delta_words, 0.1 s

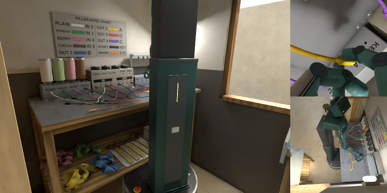R 24 210 1455, -41 84 35, -64 -54 55, 22, tips 0 29 106, 12 7 149, -13 8 150. Base. Camera 298, 0 25 97, 100 -1 0

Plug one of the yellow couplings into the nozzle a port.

R left 5 down 20 away 33 tipnear 3 cw 8 tipright 3 close 15t500500500i479487485m522487484 B500500500
